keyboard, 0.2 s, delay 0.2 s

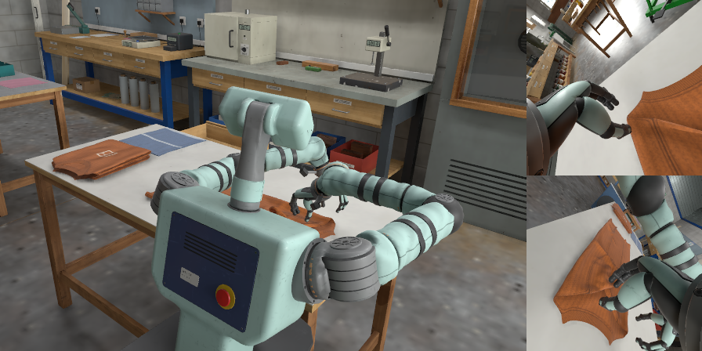R 133 645 1185, 0 98 18, -69 -13 71, 30, tips 13 18 105, 18 61 105, 3 61 105. L 250 703 1356, -9 100 4, -90 -10 42, 40, tips 13 -13 105, 17 -65 105, 3 -65 105. Base. Camera 1575, 1 40 92, 100 -3 0

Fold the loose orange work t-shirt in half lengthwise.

R> a2 s2 k1 j1
